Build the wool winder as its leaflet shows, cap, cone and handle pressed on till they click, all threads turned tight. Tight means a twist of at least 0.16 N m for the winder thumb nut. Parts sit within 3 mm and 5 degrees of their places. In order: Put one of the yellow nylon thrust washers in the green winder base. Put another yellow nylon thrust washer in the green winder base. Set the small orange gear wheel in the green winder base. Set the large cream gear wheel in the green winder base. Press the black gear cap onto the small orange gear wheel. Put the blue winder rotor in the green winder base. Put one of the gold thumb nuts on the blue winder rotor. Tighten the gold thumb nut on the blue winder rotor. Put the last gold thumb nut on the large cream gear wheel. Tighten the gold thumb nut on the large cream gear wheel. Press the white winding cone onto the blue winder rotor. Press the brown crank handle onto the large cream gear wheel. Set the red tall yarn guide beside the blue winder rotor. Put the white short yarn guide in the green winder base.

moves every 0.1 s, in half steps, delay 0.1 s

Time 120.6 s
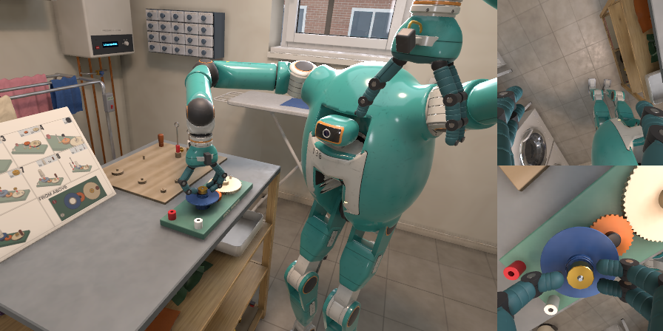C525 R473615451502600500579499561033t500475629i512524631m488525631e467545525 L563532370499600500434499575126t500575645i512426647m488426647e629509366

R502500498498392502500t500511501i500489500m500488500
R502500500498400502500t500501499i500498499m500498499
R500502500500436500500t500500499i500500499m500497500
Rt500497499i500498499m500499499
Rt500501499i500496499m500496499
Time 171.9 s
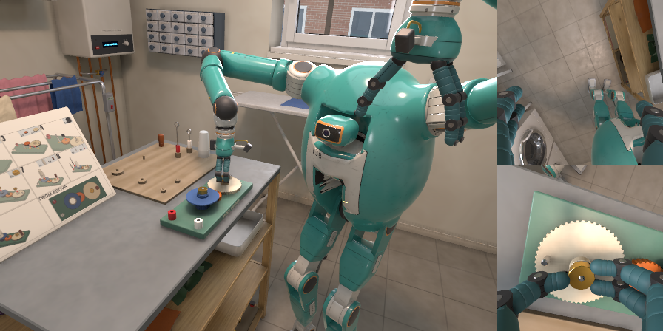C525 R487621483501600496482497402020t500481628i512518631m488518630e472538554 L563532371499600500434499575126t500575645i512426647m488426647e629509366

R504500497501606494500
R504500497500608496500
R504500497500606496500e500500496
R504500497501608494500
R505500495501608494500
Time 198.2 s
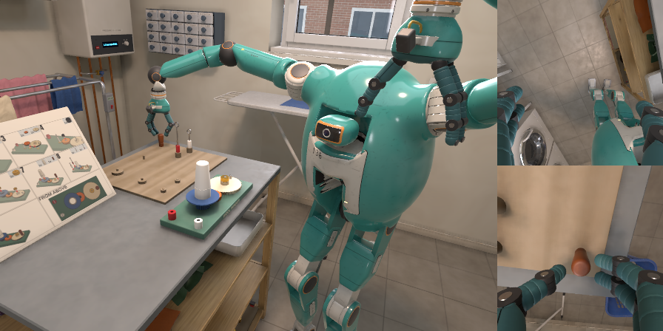C525 R414617574500600500403500524033t500475645i512525646m488524646e485533578 L563532370499600500434499575126t500575645i512426647m488426647e629508366

R500512500
hold
hold
R500500500t500504500i500496500m500496500
Ri500495500m500495500
Rt500505500i500495500m500495500
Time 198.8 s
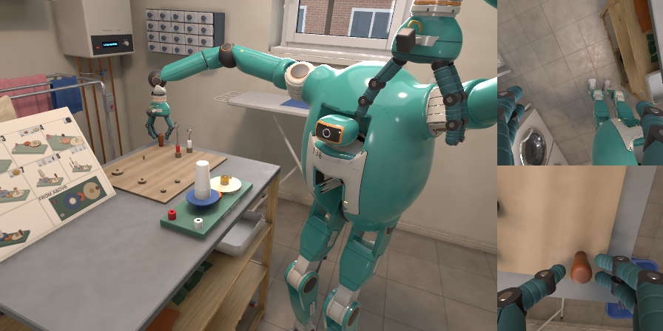C525 R414619574500600500403500524032t500475645i512524647m488524647e484535577 L563532370499600500434499575126t500575645i512426647m488426647e629508366

Rt500505500i500495500m500495500
Rt500504500i500495500m500495500
Rt500504500i500495500m500495500
Rt500504500i500495500m500495500
Rt500499500i500498500m500495500
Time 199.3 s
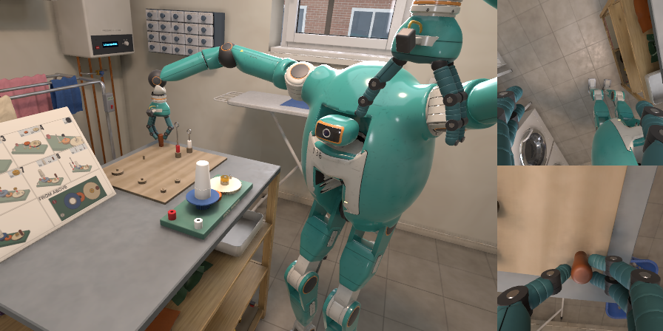C525 R414619574500600500403500524018t500482645i512517647m488517647e484535577 L563532370499600500434499575126t500575645i512426647m488426647e629508366

Rt500512496i500492497m500492497
Rt500524488i500483492m500483492
Rt500533481i500476488m500477488
Rm500477488
Ri500476489m500475488
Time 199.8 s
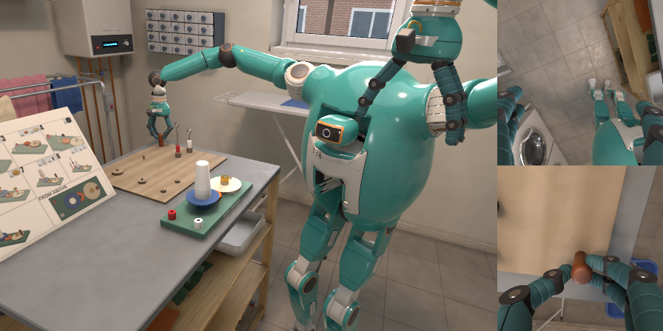C525 R414619574500600500403499524013t500485645i512514646m488514646e484535577 L563532370499600500434499575126t500575645i512426647m488426647e629509366

Rt500530483
hold
R500498500
R500490500
R498480500
R500466500
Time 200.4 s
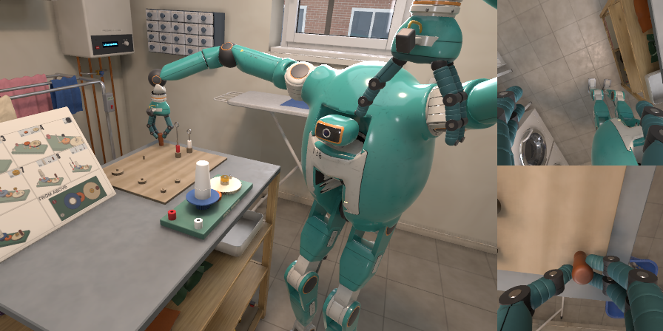C525 R414617574500600500403499524013t500485644i512515646m488514646e485534577 L563532370499600500434499575126t500575645i512426647m488426647e629509366

R502450498
R507430495
R511412489
R521404480
R528406469
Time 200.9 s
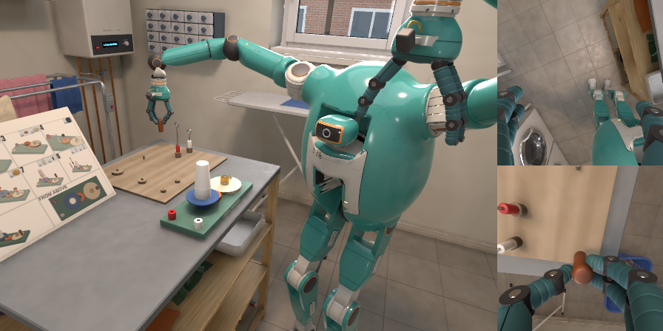C525 R416600572499600500403499524013t500485644i512515646m488514646e488528580 L563532371499600500434499575126t500575645i512426647m488426647e629508366

R539412458
R548422452
R555436444
R560448435
R565458429
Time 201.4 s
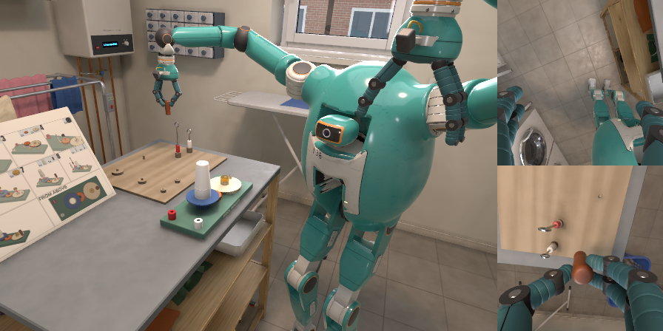C525 R428578559499600501403499524013t500485644i512515646m488514646e497520586 L563532370499600500434499575126t500575645i512426647m488426647e629508366

R569466428498500498500
R572478426
R572486426
R572490422e500504502
R572494422
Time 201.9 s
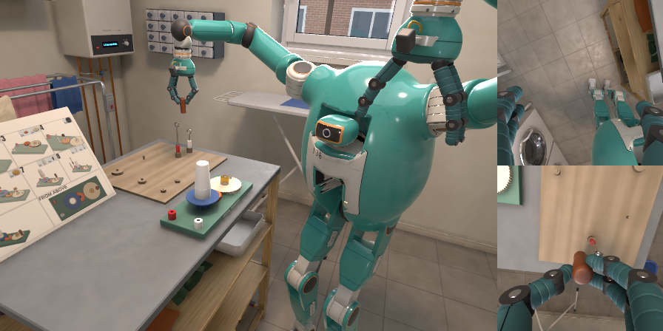C525 R447571539499600500403499525013t500485644i512515646m488514646e503516589 L563532370499600500434499575126t500575645i512426647m488426647e629508366

R572498422
R574502424
R574504424
R572506424
R570514424t500529484i500475488m500475487
